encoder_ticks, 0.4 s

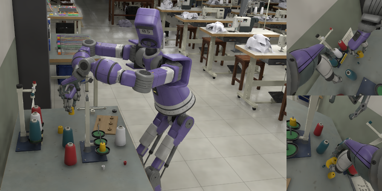R joints 121 46 -108 106 65 -44 40, 548 -101 169, 0 0 -100, 84 54 1, 20, tips 15 28 124, 24 63 125, 7 63 125, -10 43 56. L joints 121 31 -84 84 89 -62 5, 599 28 300, 0 1 -100, -66 75 0, 69, tips 15 -5 124, 24 -89 125, 6 -89 125, -10 -40 66. Torso joints 424. Base. Camera 1189 1596 985, -52 -77 -37, -84 53 6
3430,2570,819,3259,2791,1552,2505,20,15,28,124,24,63,125,7,63,125,-10,43,56,3422,2397,1095,3001,3064,1342,2109,69,15,-5,124,24,-89,125,6,-89,125,-10,-40,66,424,0,0,2048

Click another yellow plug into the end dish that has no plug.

3402,2452,852,3385,2622,1391,2818,6,18,55,114,22,50,121,6,51,120,-10,42,57,3409,2401,1098,2974,3067,1349,2074,69,15,-5,124,24,-89,125,6,-89,125,-10,-40,66,424,0,0,2048
